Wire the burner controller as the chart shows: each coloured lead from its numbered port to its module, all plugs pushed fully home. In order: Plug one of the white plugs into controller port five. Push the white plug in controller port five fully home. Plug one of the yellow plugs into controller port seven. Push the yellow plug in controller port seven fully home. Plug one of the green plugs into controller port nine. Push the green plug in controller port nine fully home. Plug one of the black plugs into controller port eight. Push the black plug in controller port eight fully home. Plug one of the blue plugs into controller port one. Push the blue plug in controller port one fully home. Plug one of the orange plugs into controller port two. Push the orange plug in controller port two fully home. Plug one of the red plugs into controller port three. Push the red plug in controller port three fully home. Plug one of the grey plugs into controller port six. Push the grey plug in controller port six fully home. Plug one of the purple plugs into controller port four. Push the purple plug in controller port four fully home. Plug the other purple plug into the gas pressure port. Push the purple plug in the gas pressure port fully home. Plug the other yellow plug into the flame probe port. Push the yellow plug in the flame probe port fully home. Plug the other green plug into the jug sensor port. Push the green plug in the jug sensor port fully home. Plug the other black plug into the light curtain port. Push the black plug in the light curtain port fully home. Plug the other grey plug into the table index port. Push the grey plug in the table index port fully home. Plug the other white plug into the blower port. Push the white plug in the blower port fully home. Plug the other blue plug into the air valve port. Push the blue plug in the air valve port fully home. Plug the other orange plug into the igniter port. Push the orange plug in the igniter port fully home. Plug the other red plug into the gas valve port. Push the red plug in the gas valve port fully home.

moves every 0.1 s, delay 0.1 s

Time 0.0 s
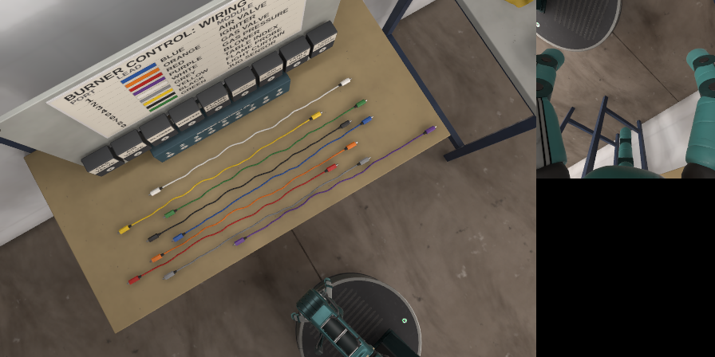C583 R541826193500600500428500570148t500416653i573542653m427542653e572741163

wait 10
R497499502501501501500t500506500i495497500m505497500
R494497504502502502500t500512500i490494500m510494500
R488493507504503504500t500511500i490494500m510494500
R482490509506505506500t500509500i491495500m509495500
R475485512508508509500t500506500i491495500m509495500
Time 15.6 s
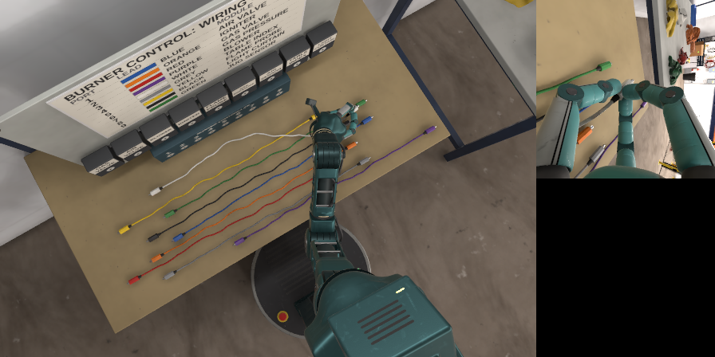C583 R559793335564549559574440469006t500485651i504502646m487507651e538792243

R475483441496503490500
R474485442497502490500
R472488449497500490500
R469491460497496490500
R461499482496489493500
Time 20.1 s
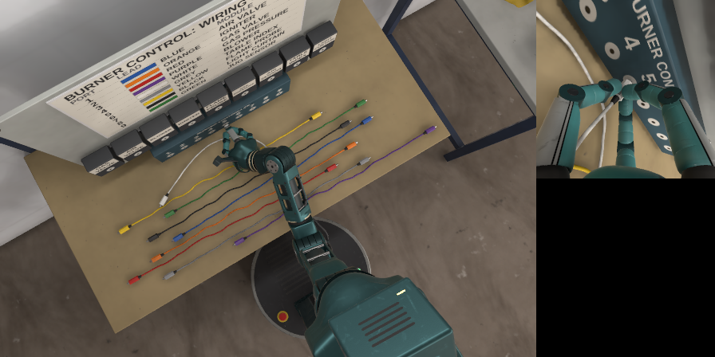C583 R471807326453552571558457570005t500485651i503502646m488507651e530792239

Ri496498498m513490492
Rt500511495m513490493
Ri497498499m513490493
Rt500509496i498499499m510492494
R499501502t500503499i499500500m503497499
R501501500501500501500t500499500i501500500m499500500
R501502499504501502500t500499500i501501500
R501502498506502504500t500498500i502501500m499501500
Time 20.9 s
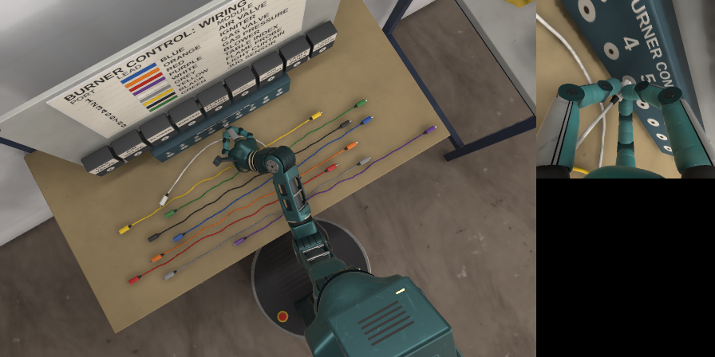C583 R471807326453551572558457569007t500484652i503502646m486508652e530792239

R501501498507502505500t500498499i503502500m498501499
R501501498507502505500t500497499i503502500m497502499
R501503498507501504500
R501506498506501503500t500499500i503502501m499501500
R501506498505501503500t500499501i507504503m499501501
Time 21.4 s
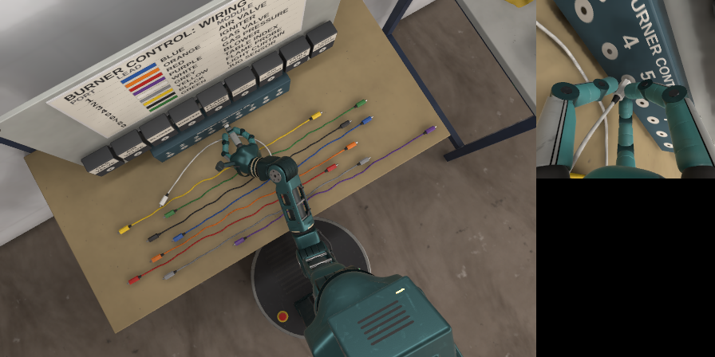C583 R471808325451538579563454562014t500480651i507504646m483510651e533794232

R501506498505501503500t500499501i509505504m499501501
R501504498503501502500t500498501i509505504
Ri506504503m499501501
Ri504502502
hold
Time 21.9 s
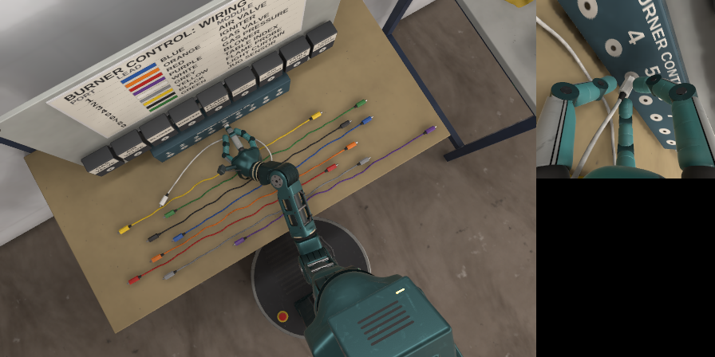C583 R472810325452533581566453558025t500478652i518510652m482511652e534795228

Rt500502500i499500501m502499500
R499501500t500504500i497498501m504498500
R499502500t500504500m504498500
R499502500t500504500i495497500m504498500
Rt500504500i495497500m504497500
Rt500504500i495497499m504497500
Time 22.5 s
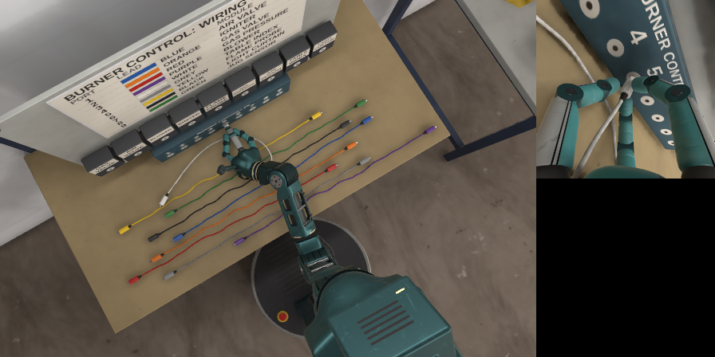C583 R471811325452533581566453558017t500483652i514508653m486508653e534795228

Rt500504500i500500499m505497500
Rt500503498i493496496m505497497
Rt500511494i482490490m516491490
Rt500516490i476486484m522488484
Ri477487485
Rt500516491i476486484m522488484
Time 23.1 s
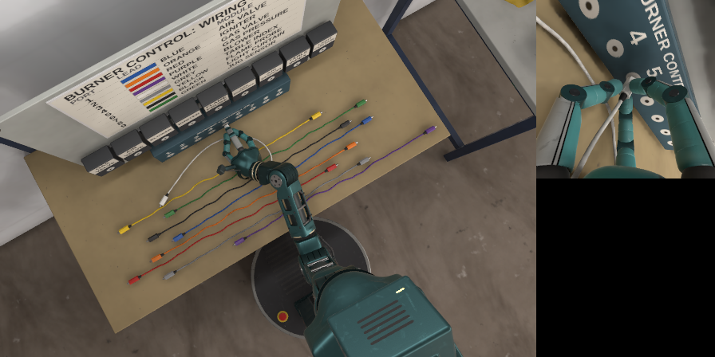C583 R471810325452533581566453558010t500487651i512507652m489506652e534795228

Rt500518490i474485482m524486483
Rt500521487i470483477m528484478
R500502501500497500500
R500502503501495501500
R499502505501496501500t500520488i471483478m527485479
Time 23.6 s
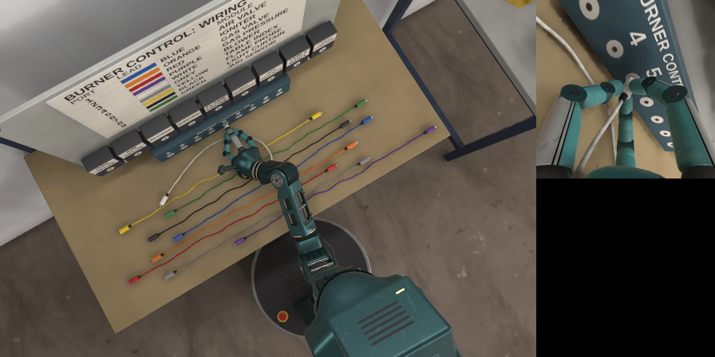C583 R471810325449532580565452560009t500488651i512507652m490506651e534795228

R497502507
R496502509
R494502510
R494502511
R494502512
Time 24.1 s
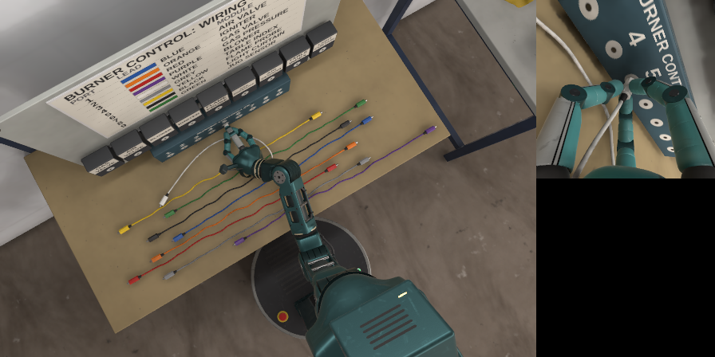C583 R471810326447530579564452561008t500488651i512507652m490506651e534794230

R495502509
R495502508
R498502503
R501502498
R501502497
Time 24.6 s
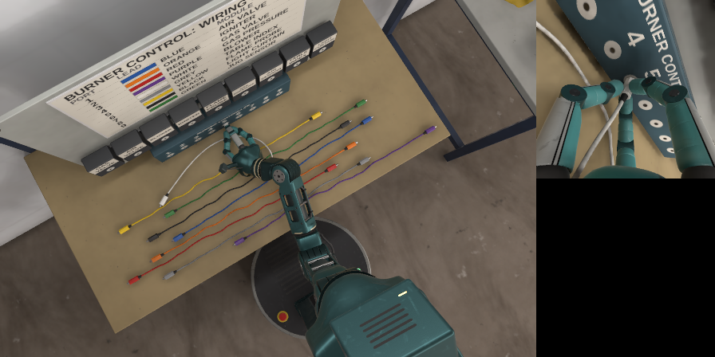C583 R471810327447530579564452561008t500488651i512507652m490506651e534794230

hold
hold
hold
R501502498t500511495i484491491m515492491
R501502497t500500499i499500500m501500500
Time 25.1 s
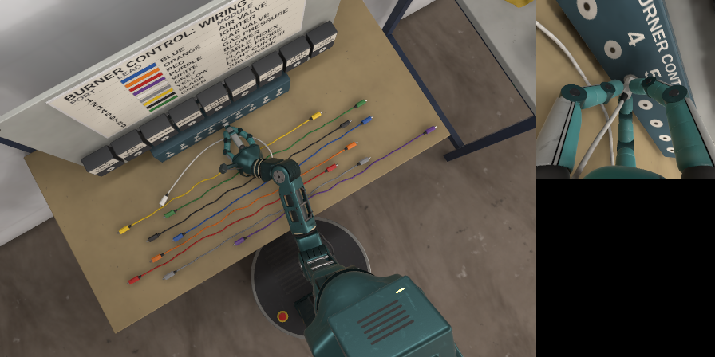C583 R471810326447530579564452560008t500488651i512507652m490506651e534794230

R502502497t500499500i501500500m499500500
R502502496t500499499i501500499m499501499
R502501496t500498500i500500499m499501499
R502500496t500497500i500500499m498501500
Ri501500499m497502500
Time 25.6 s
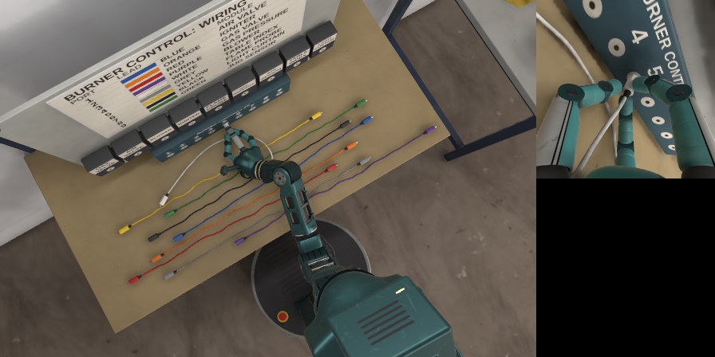C583 R472811325447531579564453561015t500485651i516509653m488507651e534795228

R501500499m498501500
Ri500500499
hold
R501498499500499500500
R504490493501499500500
R509482485502498499500t500499500i501500500m498501500
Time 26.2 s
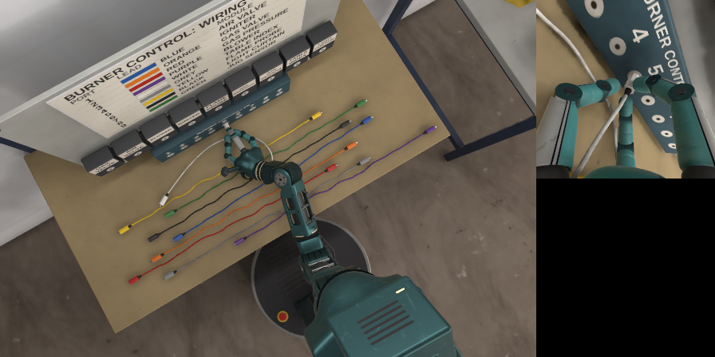C583 R472811324447531579563453561018t500483651i516510652m486508651e535795228

R515476473506495497500t500498501i501501501m497502501
R519474462511490494500t500497501
R520475452516485492500t500497501
R516476448520481490500
R509480450521479490500
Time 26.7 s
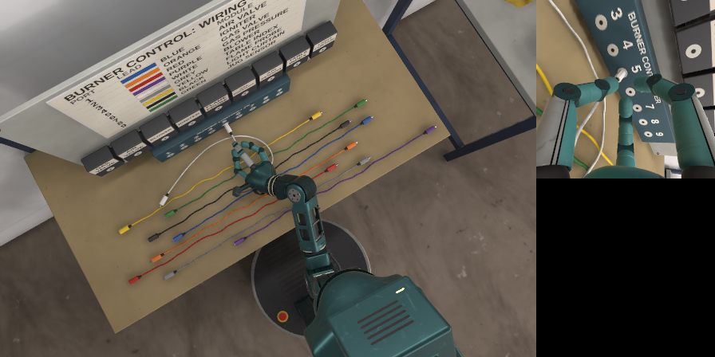C583 R480799309439524575551440561023t500481652i518510652m483510652e539795215

R502484456521477490500
R495490466520475490500
R489494476519474491500
R485498487518474492500
R483501494517474492500
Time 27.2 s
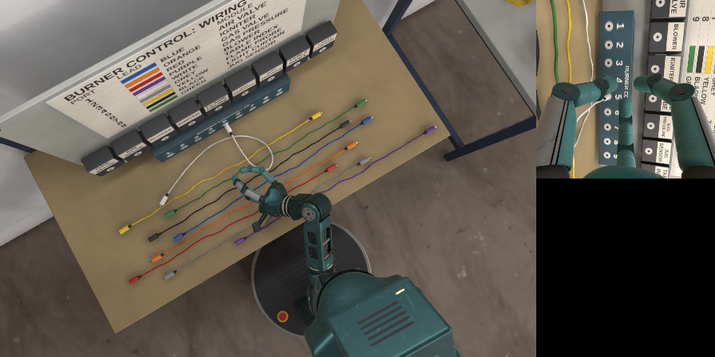C583 R480791288415513551515414548024t500480652i518510653m483510652e540794206

R480502500516473492500
R478502503516473493500
R476501506516473494500
R475500506517473494500
R474498505518474494500
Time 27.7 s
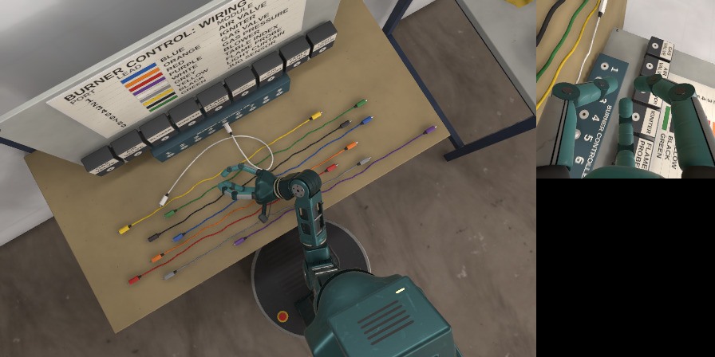C583 R469792286402515511487403520024t500480652i518510653m483510652e536795225

R474499503519475494500
R473500500521476495500
R473501497522477496500
R474503495523478497500
R475505494523478498500
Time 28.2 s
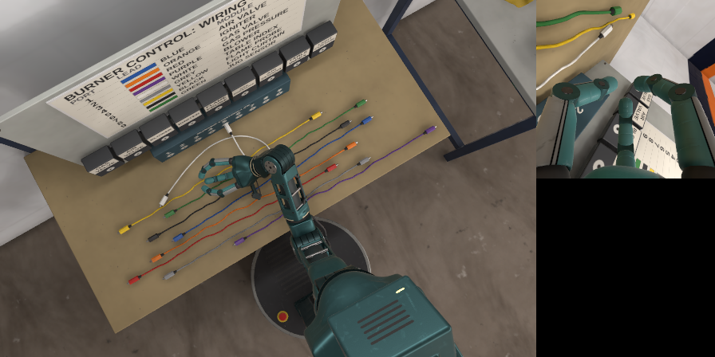C583 R455792286407527474479405477024t500480652i518510653m483510652e528791243

R475508494523479499500
R474509494523478500500
R474511495523478501500
R473512497522477501500
R473513498521477502500
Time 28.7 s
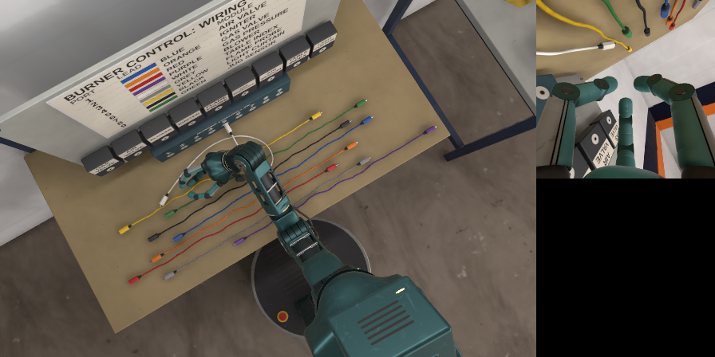C583 R442797282422542454496423436024t500480652i518510653m483510652e519788248

R473513498521476502500
R473514497521477502500
R474514497520479503500
R480512498516484503500
R486508498512489502500
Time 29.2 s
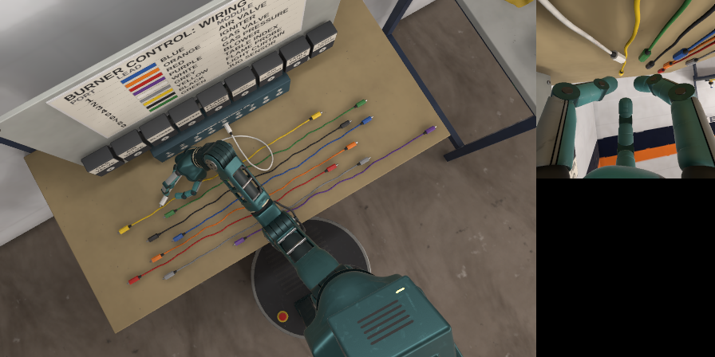C583 R429805280442559444530451418024t500480652i518510653m483510652e509783251

R493504499507494501500
hold
hold
hold
R498502499500497500500t500502500i498499500m502499500
R496504497500494500500t500502499i495497498m504498498
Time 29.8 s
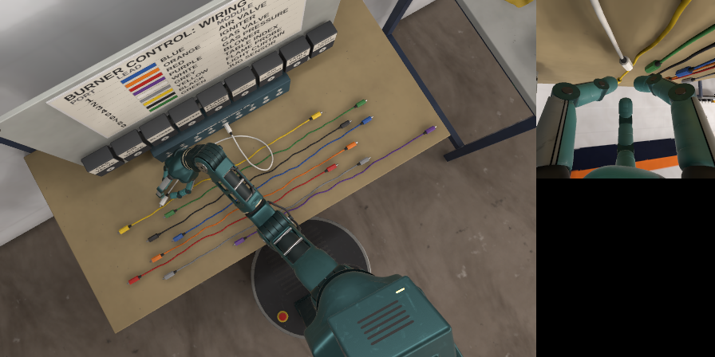C583 R425807280447564445540462417024t500480652i518510653m483510652e507782251

R494506496500490500500t500509496i487492493m513493493
R494507495500487500500t500501500i498499499m502499499
R494507496500487500500t500506498i492496496m507496497
R494509496500489500500t500496503i506504504m494504504
R494512495500494500500t500501500i499499500m501500500
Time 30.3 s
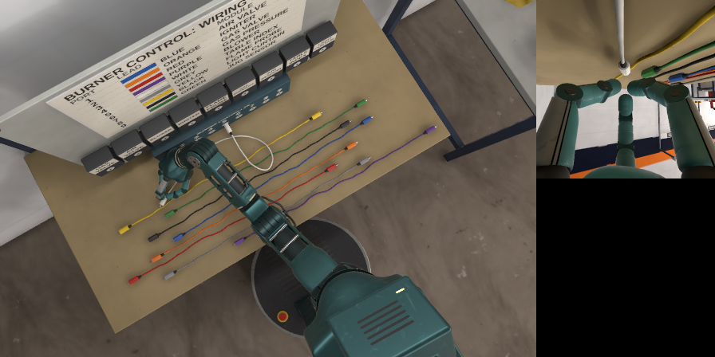C583 R423810278458564436554462425009t500485650i510506649m490506649e502778255

R495513494t500496502i507504503m494504503
R497510495
R497505499
R496501502i502501501m498501501
R495501504
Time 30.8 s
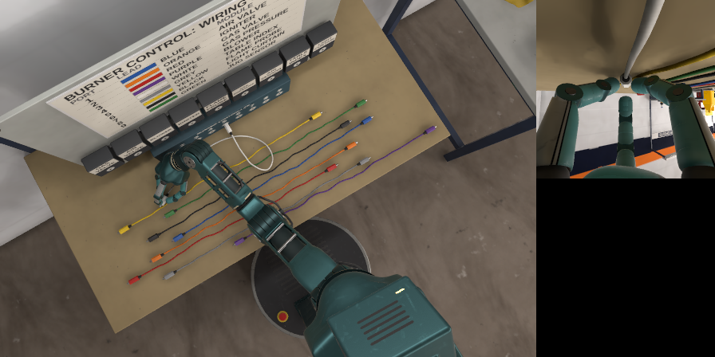C583 R421815276461564434558461429018t500482652i515509652m485509652e500777255

R497504502
R500507500
R501505500
R501505500
hold
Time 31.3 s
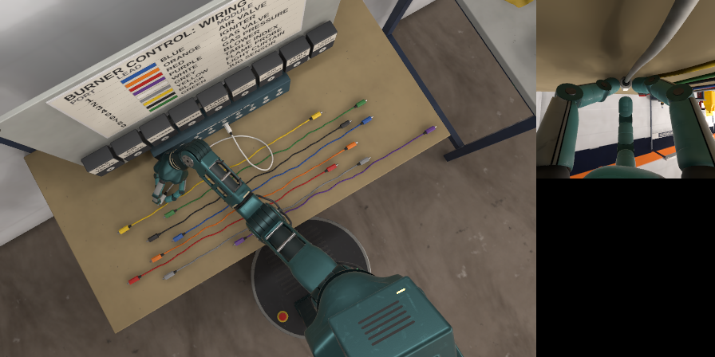C583 R419816276461564434558462428018t500483652i515509652m484509652e499776256

hold
Rt500503501i497498501m504498500
Rt500502499i496498498m505497498
Rt500507497i490494495m510494495
Rt500511495i486492492m513492493
hold
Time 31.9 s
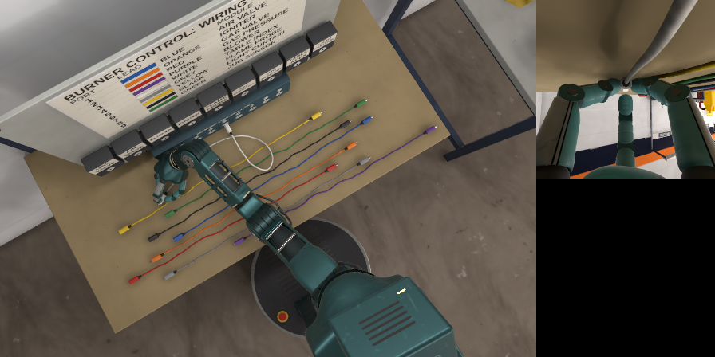C583 R419816277461564434558462428011t500485651i513508652m490506650e499776256

Rm506497497
hold
hold
R500495498
R500488495501503499500
R500485487502510499500t500508496i489494494m502499499
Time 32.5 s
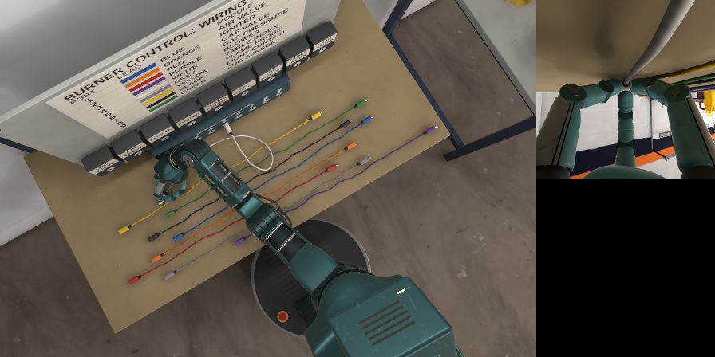C583 R420816276461564434558461428006t500486652i513507651m496502647e499776256

R500487480504516500500t500507497i491495496m499500501
R491487486505515501500i490494495m500500501
R478487498504512501500t500508496i488493494m502499499
R465490505501510500500t500507497i490494495m501499499
R458495503498509500500i491495495m500500499
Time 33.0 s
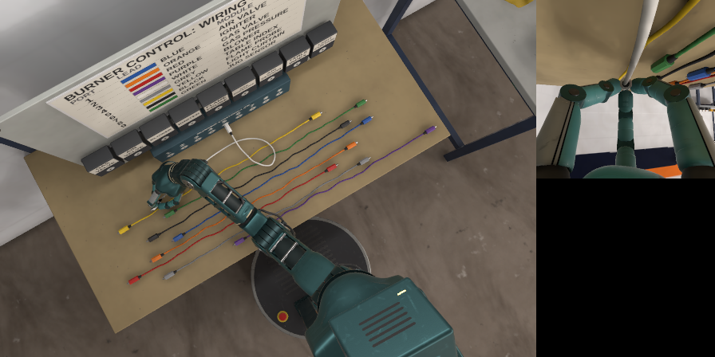C583 R415808271448568448541467415006t500486652i513508652m496502648e502782247

R454500495498509500500i490494495m501500499
R454505487499510500500t500509496i489494494m502499499
R458511486499512501500t500510495i487493493m503498498
R464516490498513502500m504498498
R476519496497510502500i487492493
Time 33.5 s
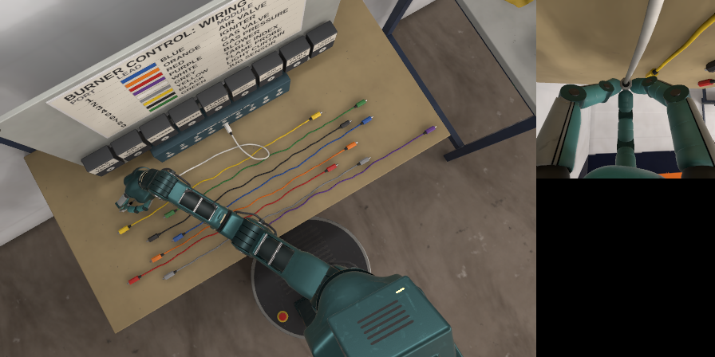C583 R393810269440567456526464410006t500486652i513507652m496502647e489774246

R488518499498507501500
R497512500
Rt500508496i489494494m501499500
Rt500507497i490494495m499500501
R500502500i491495495
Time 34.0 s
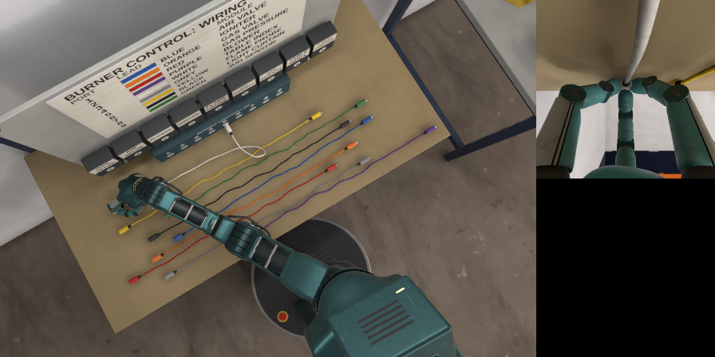C583 R386816268434564461517462409006t500486652i513507652m497502647e486772245

hold
Rt500508496i489494494m501499499
R500501500t500506497i491495496
Rt500502499i497498499m501500500
Rt500499500i501500500m499500500
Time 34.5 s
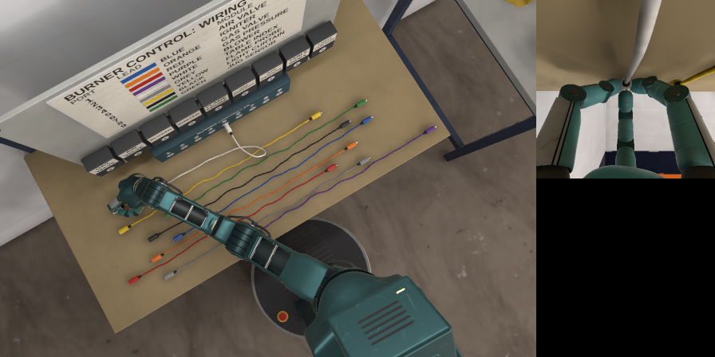C583 R386816268434564461517462409006t500486652i513508652m495503648e486772245

Rt500498500i501501500m499501500
Rt500498500i502501500m498501500
Rt500497500m497502500
Rt500495501i504502500m496502501
Rt500495501i504503500
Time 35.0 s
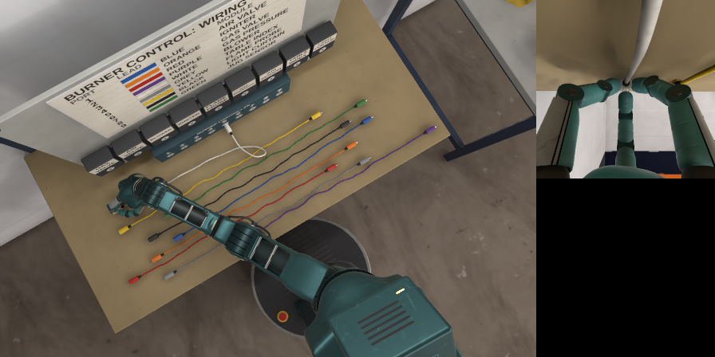C583 R386816268434564461517462409010t500484652i515508652m494504648e486772245

Rt500495501i505503500
Rt500495501
Rt500495501i504502501
Rt500495501
hold
R500500501t500495502
R500499501
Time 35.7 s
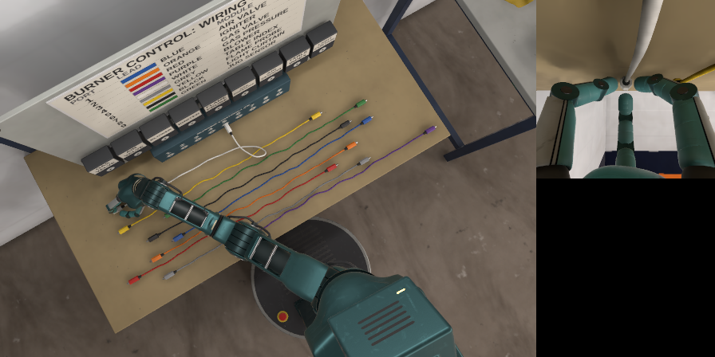C583 R386816267434564461517462409017t500480651i518510651m491505649e486772245

R500499501i502501502
Ri500500501
R500500500t500498501i498499500
hold
R500499500499500500500t500499501i498499499
R501492499496502499500
R502484498493506498500t500500501
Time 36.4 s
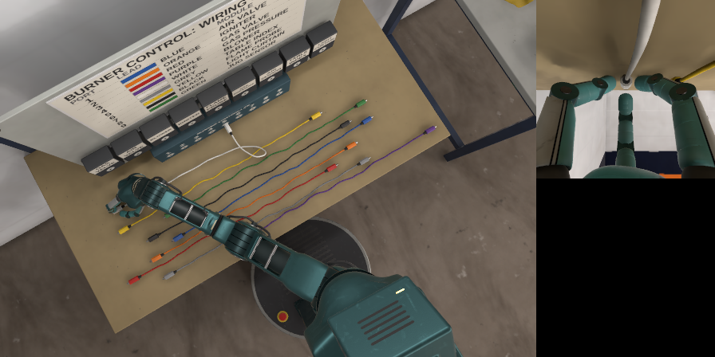C583 R386815268434564461517462409019t500478653i518511653m491505649e486772245

R504483495487511497500t500502499m496502501
R506488493481516495500m494504502
R508494493477520493500m493504503
R508496494476522492500
R509498495476522491500m497502502
